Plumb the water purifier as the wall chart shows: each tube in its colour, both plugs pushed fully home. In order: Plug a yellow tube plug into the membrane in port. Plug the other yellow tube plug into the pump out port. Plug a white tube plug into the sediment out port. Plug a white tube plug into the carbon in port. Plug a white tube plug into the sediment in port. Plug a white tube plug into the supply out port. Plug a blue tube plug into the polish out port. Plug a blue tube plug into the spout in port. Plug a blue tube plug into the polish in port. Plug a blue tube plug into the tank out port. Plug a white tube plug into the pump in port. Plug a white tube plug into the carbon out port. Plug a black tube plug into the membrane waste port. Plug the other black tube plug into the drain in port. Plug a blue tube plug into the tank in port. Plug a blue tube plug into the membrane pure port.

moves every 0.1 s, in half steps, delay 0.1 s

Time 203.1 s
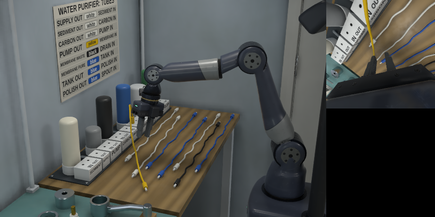C520 R479663609484597485578522558026e571589609

R493516381447530460500
R496520392447530460500
R498520418451526464500
R498520441459524470500
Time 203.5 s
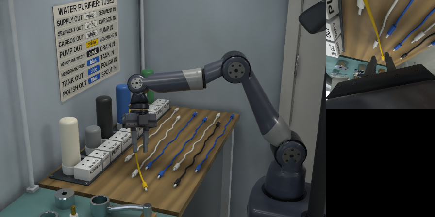C520 R478666583505587450594512531026e558597608

R499516465471518478500
R500514480480510488500
R502508490490504496500
hold
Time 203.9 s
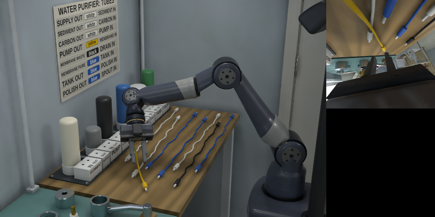C520 R477670574511572431599501516026e552601609

R503500500
R503500500
hold
hold
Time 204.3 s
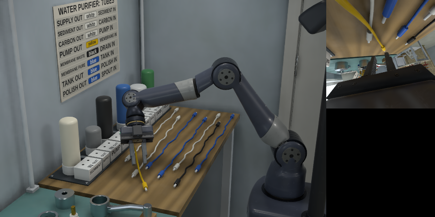C520 R478671573511571430599500516026e552602609

hold
hold
hold
R501496501
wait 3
R510508482
R519520462499498499500
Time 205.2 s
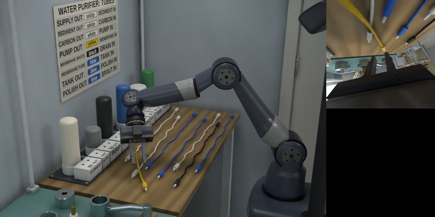C520 R477671573511571430599501516026e552602609

R522532454500496500500
R520538455
R516538465
R510536476
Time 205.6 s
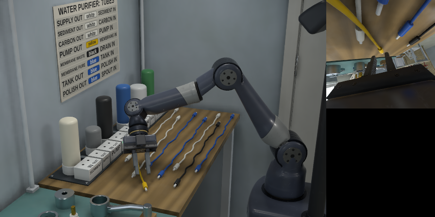C520 R481677564512571430598500518026e552601605

R504524487
R503510494
hold
R501500501
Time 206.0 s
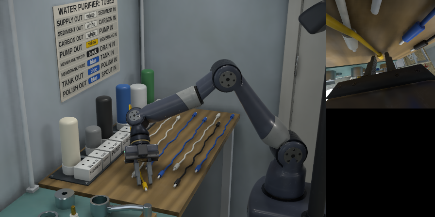C520 R482683560512571430598500518026e551602603

R501498501500500500474
R501498501
hold
hold
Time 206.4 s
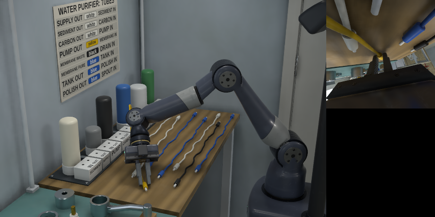C520 R482683560512571430598500518016e551602603

hold
hold
R501486501
R500472506
R497452520503496503500
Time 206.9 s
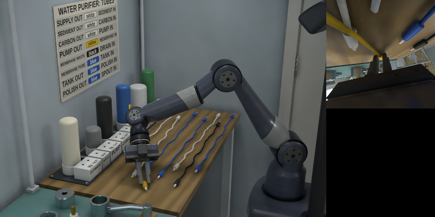C520 R482681560512571431598500518014e551602603

R490438535508494509500
R484436555522486517500
R479444573534480526500
R475458583541476533500
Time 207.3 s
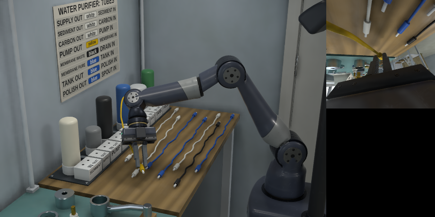C520 R479669569510579440596507526014e555599605

R472468589546472536500
R471474590551470537500
R469480592549470539500
R464482592549470539500
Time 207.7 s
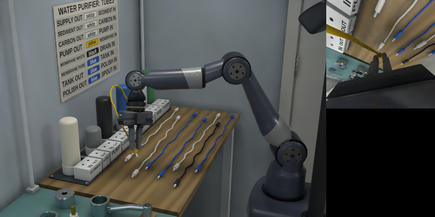C520 R472663589495596471585519550014e559596605

R459486593550472540500
R452492589550472540500
R448496584549470539500
R441504574549470539500
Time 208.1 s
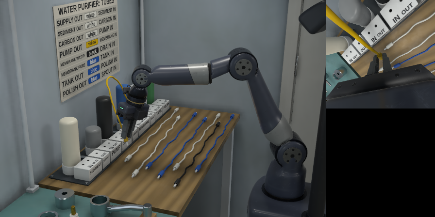C520 R462660608470595502565519573014e564593605

R441508563549472539500
R450510546543474536500
R460508531536476532500
R473506518528484523500
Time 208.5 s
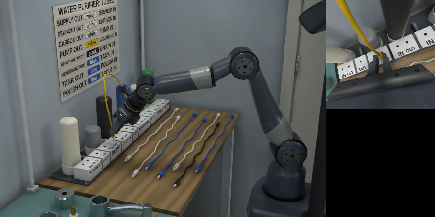C520 R450662620443579523545506589014e565592606

R484506507517490514500
R493504501507494507500
hold
R501500501
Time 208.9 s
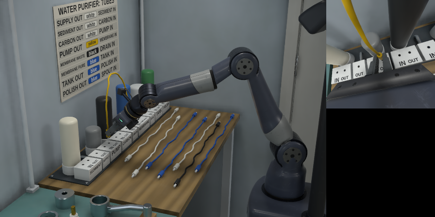C520 R446663622435571527538500592014e565592605

hold
hold
hold
hold
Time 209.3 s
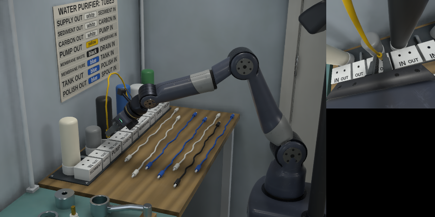C520 R446663622435571527538500592014e565592605

hold
R504502499
R506506497501500501500
R504508499
R501506499
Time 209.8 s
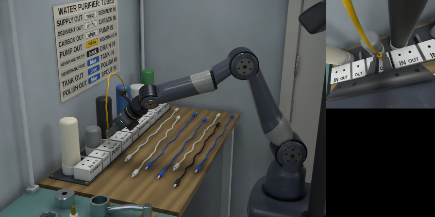C520 R447664622434571527538500592014e565592605

R503506500
R503508500
R501508501
R501510501
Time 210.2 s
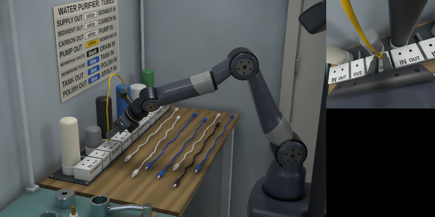C520 R447666621434570527538500592014e565592605

R501508501
hold
hold
R501514501
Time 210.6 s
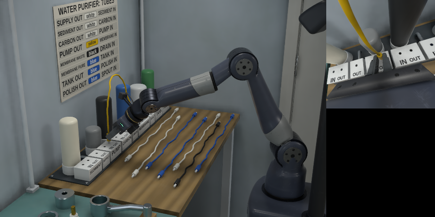C520 R447667621434570527538500592014e564592605

R500524500
R499526501
R499530501
hold
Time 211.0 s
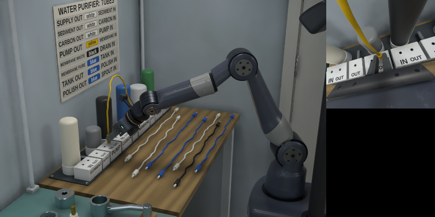C520 R447669621433569527538500592014e564593605

hold
R501508501
R501498501
R501494501
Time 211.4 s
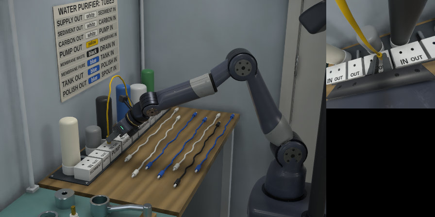C520 R447669621433569527538500592014e564593605

hold
hold
hold
hold
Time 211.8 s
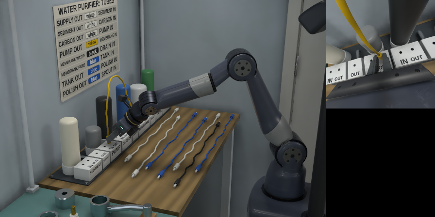C520 R447669621434570527538500592014e563593605

R503494500500500500512
hold
hold
hold
hold
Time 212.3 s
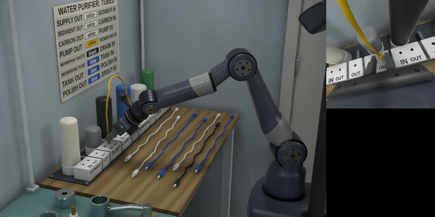C520 R447669621434571527538500592026e564593605

R501500501
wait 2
R506496500
R509494497
R516492496499502501500
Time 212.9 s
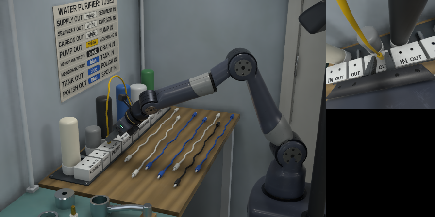C520 R447668621435571527538500592026e564593605

R521490493494504500500
R527488490482514493500
R530490490470524487500
R531492492461532483500
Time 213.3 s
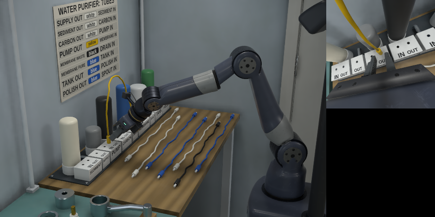C520 R452666619439575525545507589026e567591605

R531494492452540480500
R531498492449542480500
R531504495448542478500
R530508499448540478500
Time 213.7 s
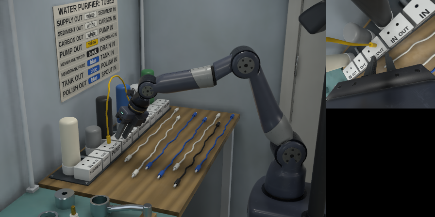C520 R458666618455588514568524569026e567591606

R528510500449542480500
R524514502449542480500
R523518503449542480500
R520520506449540480500
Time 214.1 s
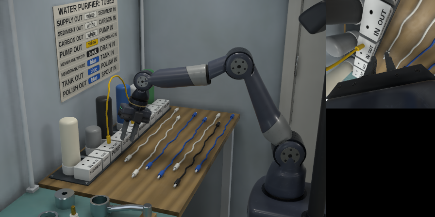C520 R463668617470595490589531533026e563594612

R518520507448540478500
R515520507449542480500
R513518507449542480500
R508514506454536481500
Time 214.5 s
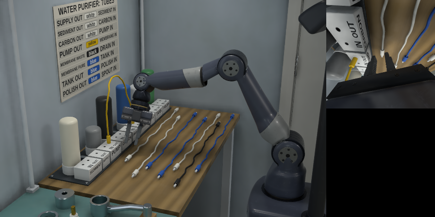C520 R467673619478588458597518487026e559597619

R506510506461530485500
R506506503473522490500
R504502501483514494500
R503502500
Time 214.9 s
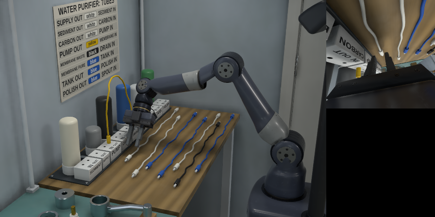C520 R468676620477578441594502465026e557600625

R503502503499502499500
hold
hold
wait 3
R495508480500498500500
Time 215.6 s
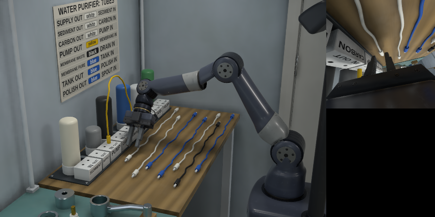C520 R468676620476577440593500463026e557601626

R486520460500496500500
R486530460
R490530470
R495522483
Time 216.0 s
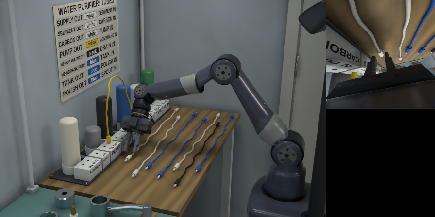C520 R466680614478577440593500464026e554602624

R499510493
R501502499
hold
hold
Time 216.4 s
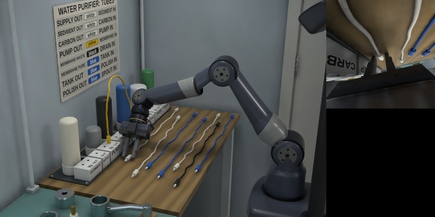C520 R465684611477577440593500464026e553603623

R501498501500498500474
hold
hold
hold
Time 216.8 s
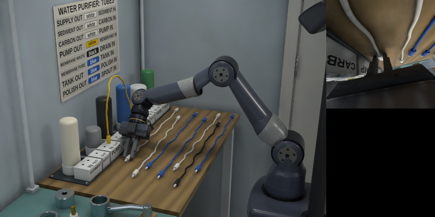C520 R465684611478577440594499465015e552604623

hold
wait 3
R503490500
R501480499501500501500
R500464494504498504500
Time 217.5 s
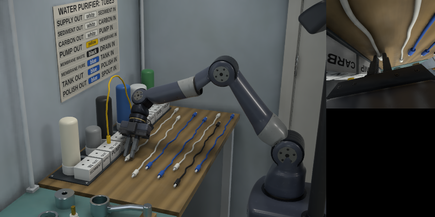C520 R465683611478577440594499465014e553603623

R497452489510492504500
R495446480523482509500
R489448469535472516500
R483454460545466520500
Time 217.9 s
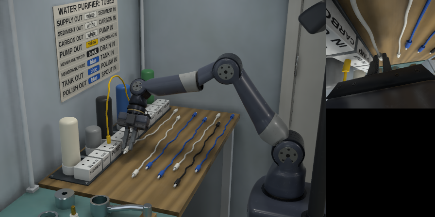C520 R464674609479581445596506472014e555600620

R482460456551464520500
R481468452552462522500
R476472450551462523500
R475478449552462522500
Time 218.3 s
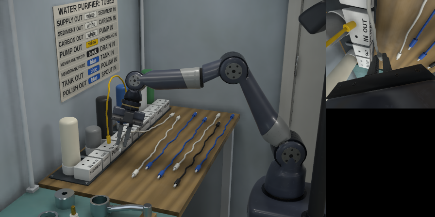C520 R459665598475594475595528510014e558597609

R471480450552462522500
R465484453551462523500
R459488459551460523500
R451492470552460522500
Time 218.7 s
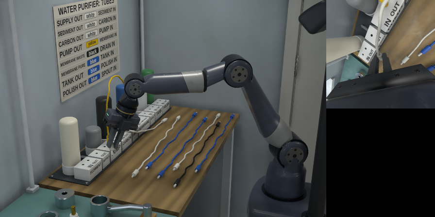C520 R452661587462593503581532549014e558597599

R445498481552462522500
R445504495551462523500
R448506504549462522500
R459508509545466520500
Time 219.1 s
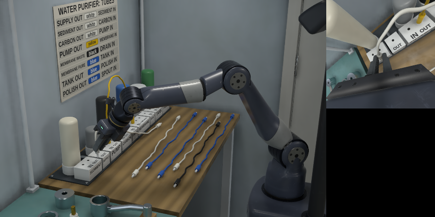C520 R440662583444579523557518580014e555600591

R472508511539472517500
R483504511527480513500
R491502508515488507500
R497500506507494504500
